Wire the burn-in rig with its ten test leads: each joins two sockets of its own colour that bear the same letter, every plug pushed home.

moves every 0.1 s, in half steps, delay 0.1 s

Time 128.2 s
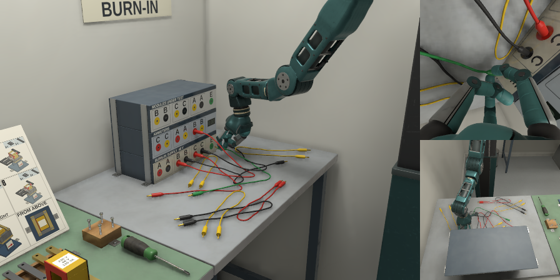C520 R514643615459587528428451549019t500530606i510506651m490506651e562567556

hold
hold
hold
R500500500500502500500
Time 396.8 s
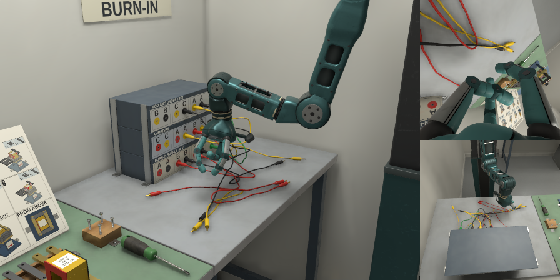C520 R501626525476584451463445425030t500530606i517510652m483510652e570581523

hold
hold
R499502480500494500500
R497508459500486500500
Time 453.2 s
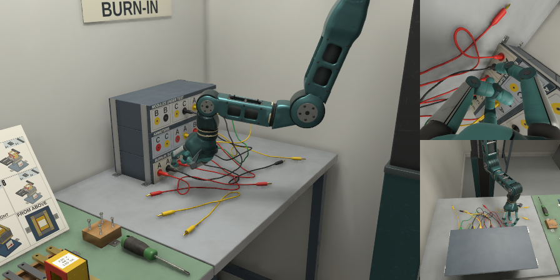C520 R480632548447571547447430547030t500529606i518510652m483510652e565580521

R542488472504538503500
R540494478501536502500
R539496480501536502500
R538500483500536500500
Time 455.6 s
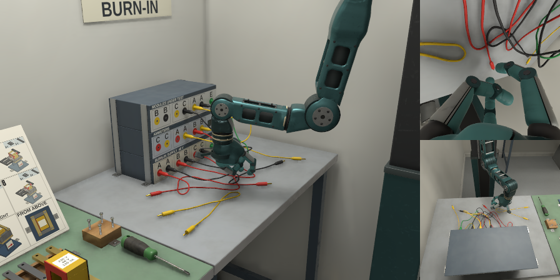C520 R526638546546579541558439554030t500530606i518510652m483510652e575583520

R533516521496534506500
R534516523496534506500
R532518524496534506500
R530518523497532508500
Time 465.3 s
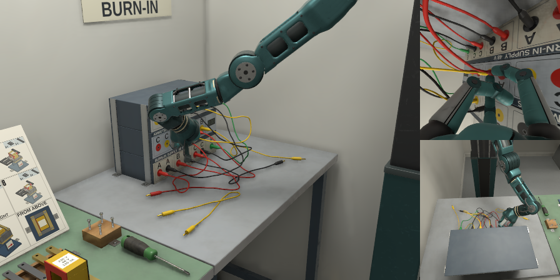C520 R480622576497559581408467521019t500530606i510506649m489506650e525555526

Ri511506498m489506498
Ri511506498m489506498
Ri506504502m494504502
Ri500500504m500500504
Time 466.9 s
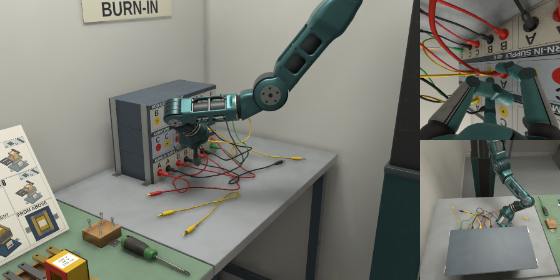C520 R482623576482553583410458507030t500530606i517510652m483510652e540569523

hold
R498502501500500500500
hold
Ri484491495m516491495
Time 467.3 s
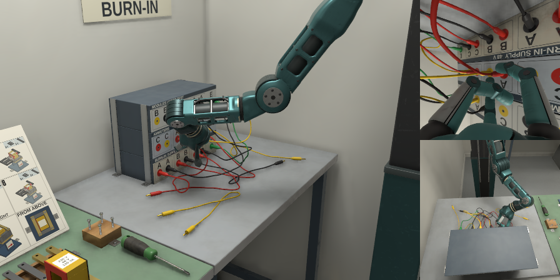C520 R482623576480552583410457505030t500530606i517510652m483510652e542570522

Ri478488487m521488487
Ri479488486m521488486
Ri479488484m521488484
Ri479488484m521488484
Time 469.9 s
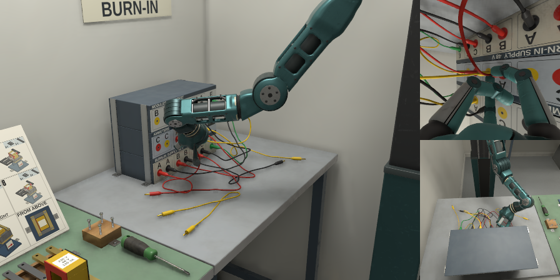C520 R481623577480552583410457505017t500530606i509505649m491505649e540569523

Ri511506498m489506498
hold
Ri511506498m489506498
Ri506503503m494503503
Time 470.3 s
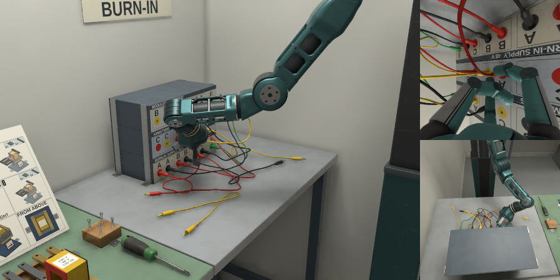C520 R481623577480552583410457505027t500529606i516509646m484509646e540569523

Ri500500505m500500505
Ri496498504m504498504
Ri496498503m504498503
hold
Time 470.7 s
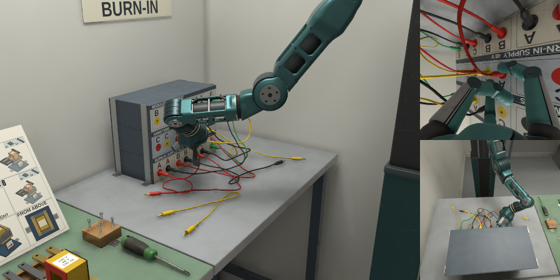C520 R481623577480552583410457505034t500530606i520511651m480511651e540569523

hold
hold
R502482463499490512500
R503468429497482521500
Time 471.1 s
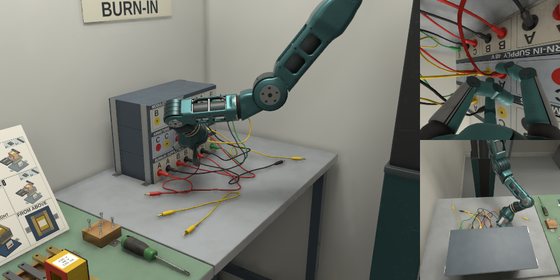C520 R481622576478552583410456504030t500530606i518510652m483510652e540569523

R507478429490478521500
R508494445482476518500
R504502458478476518500
R498504465476476514500
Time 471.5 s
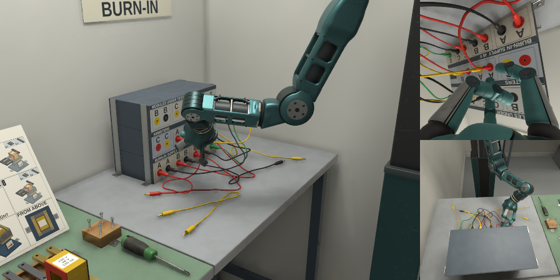C520 R482619561457555572418443495030t500530606i517510652m483510652e556577518

R492506470477476512500
R487508471476476510500
R482512469472476507500
R480516470470478504500
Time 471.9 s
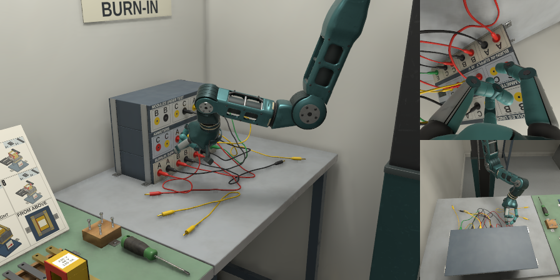C520 R479621554441562551425435492030t500530606i517510652m483510652e565580519

R478522471470478499500
R477526471470478495500
R478530473473478491500
R478532473475476490500
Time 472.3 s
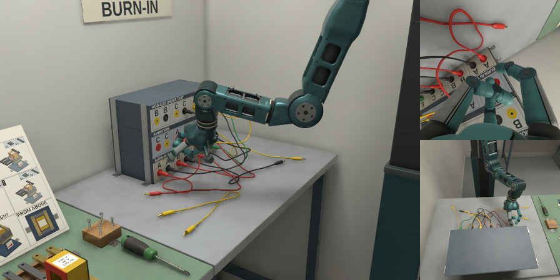C520 R474626546436572526425434494030t500530606i517510652m483510652e564580521

R474534475476474488500
R474536479478474487500
R471540483481472485500
R469540487484474486500
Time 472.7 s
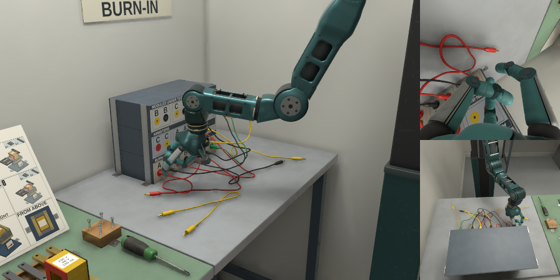C520 R469634540440580500420440490030t500530606i517510652m483510652e555577524

R480524492491484491500
R495508498
hold
hold
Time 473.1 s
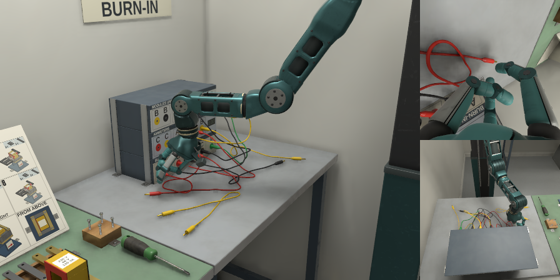C520 R465639539445583490418444485030t500529606i517510652m483510652e546572527

hold
hold
R489530501499498503500
R480558501
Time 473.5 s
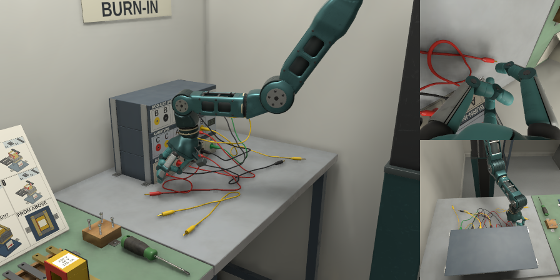C520 R465639539445583490418444485030t500530606i517510652m483510652e546572527

R487554500499498503500
R495536498
R500520500
hold
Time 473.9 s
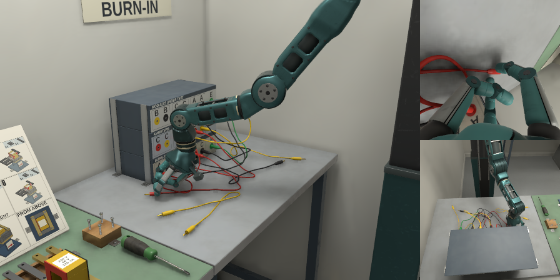C520 R462649539444582489420442484030t500529606i517510652m483510652e541569528

R503502501
hold
hold
hold
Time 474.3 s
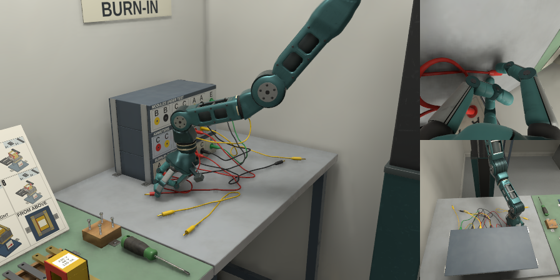C520 R463650539443582489420442484030t500530606i517510652m483510652e541568529

Ri483490494m517490494
Ri478487486m522487486
Ri479488485m521488485
Ri479488484m521488484
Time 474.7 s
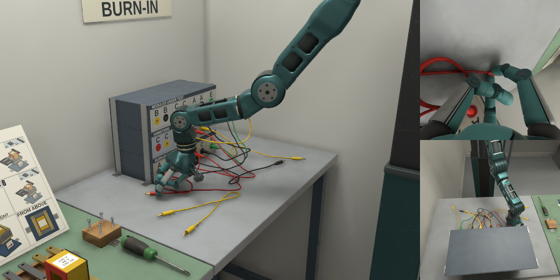C520 R463650539443582489420442484019t500530606i511506650m490506650e541568529

hold
hold
hold
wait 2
R500492500
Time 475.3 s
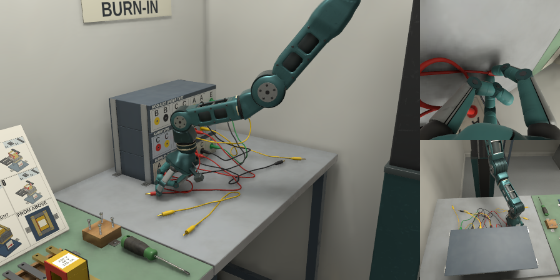C520 R463650539444582489420442484019t500530606i511506650m490506650e541568529

R502486495500498500500
R516484474499488503500
R532482453499478507500
R543478443498478510500
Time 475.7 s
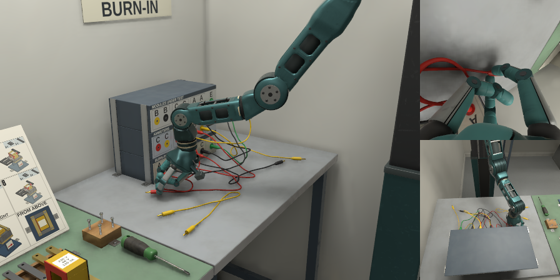C520 R464648536443581487421442482019t500530606i511506650m490506650e544571527

R547474443496482511500
R548474444495486512500
R549474451493490513500
R552468465493502517500
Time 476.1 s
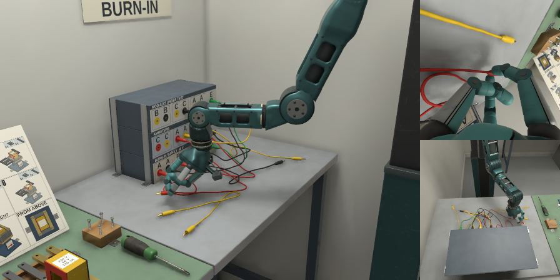C520 R474642524440577477429436472019t500529606i511506650m490506650e561579522

R556462483492516520500
R560460499490530521500
R558464513491542518500
R549468522494548514500
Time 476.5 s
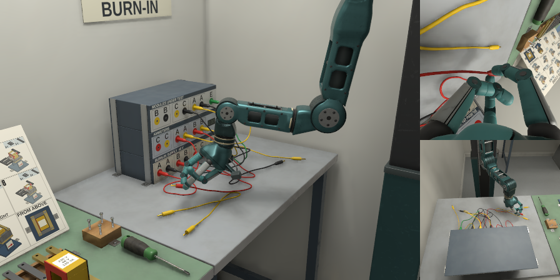C520 R486634519428566480436425483019t500530606i511506650m490506650e582583519

R538472530494548510500
R519476542494548505500
R500478554494550501500
R481480561492548497500
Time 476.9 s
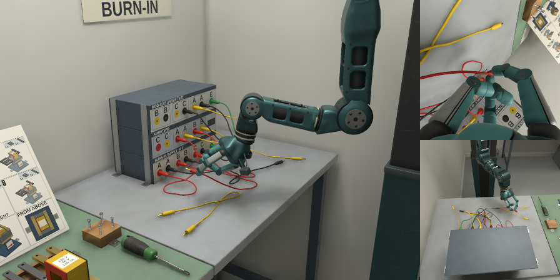C520 R494628527420560505440420510019t500530606i511506650m490506650e595583517

R467484564492544497500
R455488563490538494500
R446488556486530489500
R441488552482522482500
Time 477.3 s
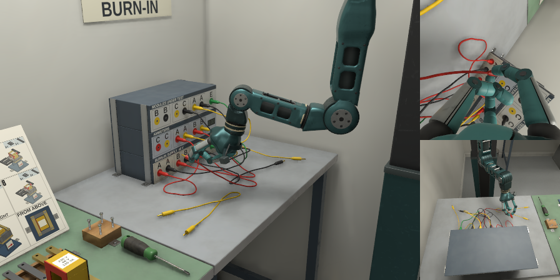C520 R488624541427563527446423534019t500530606i511506650m490506650e584584518

R437488549481516476500
R437490545483510475500
R445494537486504480500
R469496522492500488500
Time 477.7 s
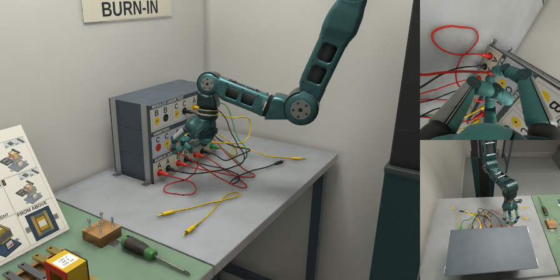C520 R475622552442577526440438551019t500530606i511506650m490506650e560578526

R490496507
hold
hold
hold
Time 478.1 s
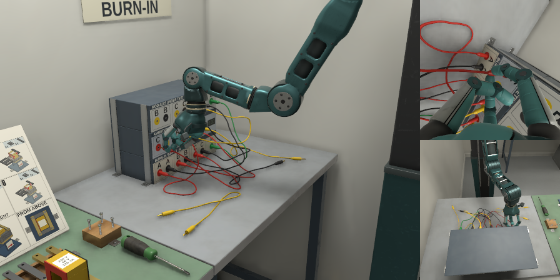C520 R471622554446581523437443553019t500529606i511506650m490506650e553575530

hold
R498502501
hold
hold
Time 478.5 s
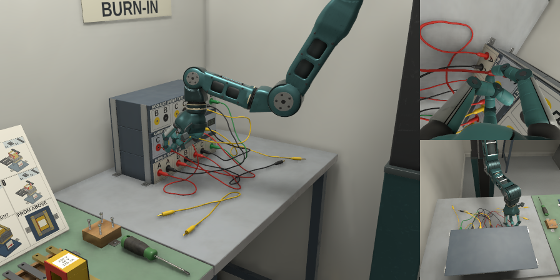C520 R471622554446581523437443553019t500530606i511506650m490506650e553575530

hold
R495500503498498496500
R492500506496498496500
R492500506
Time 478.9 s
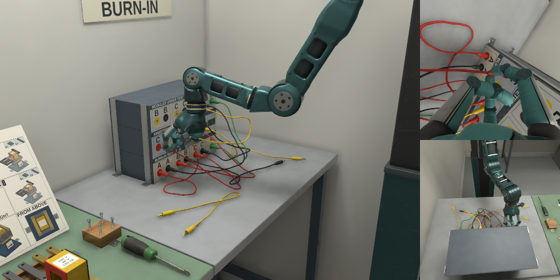C520 R471622555447582523436444553019t500530606i511506650m490506650e552574530

R497502504499500498500
R498500501
R500498500
hold
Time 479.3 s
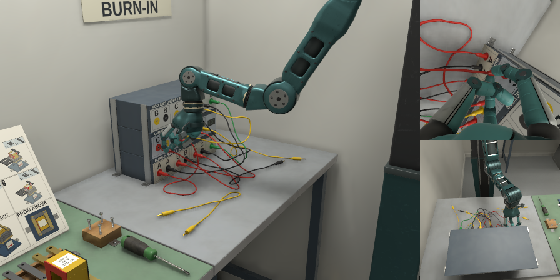C520 R469622555448583521436446554019t500530606i511506650m490506650e550573531

hold
R498500501
R495500503
hold
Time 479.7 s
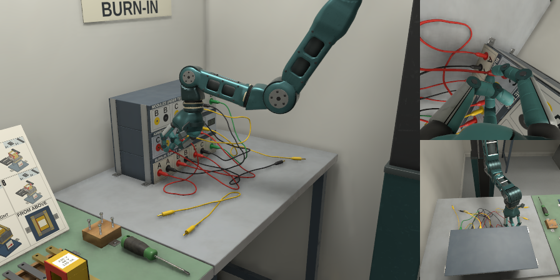C520 R469622556448583521436446554019t500530606i511506650m490506650e550573531

R499500503
hold
R498500501
R496500502
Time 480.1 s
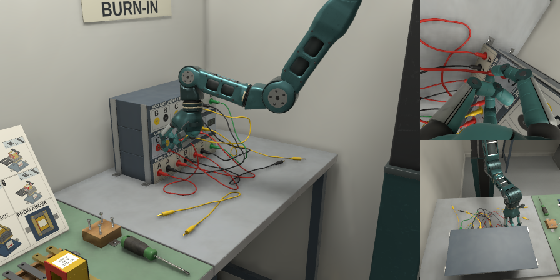C520 R469622556448583521436446554019t500529606i511506650m490506650e549573531

hold
hold
hold
R496500504
R494500505
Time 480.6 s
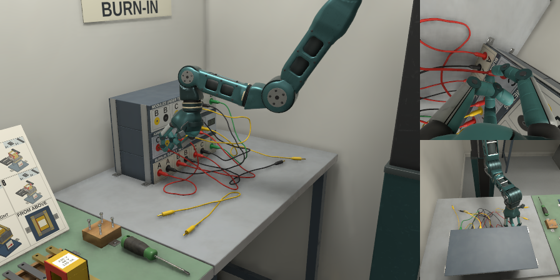C520 R468622556448583521435446554019t500530606i511506650m490506650e549573532

R492500506
R490500507
R487500509
R488500508
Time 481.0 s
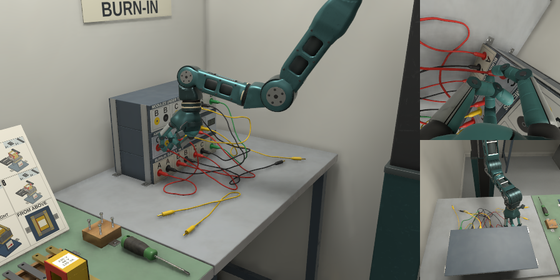C520 R468622557448583521435446554019t500529606i511506650m490506650e548572532

hold
hold
R492500506500500500500
hold
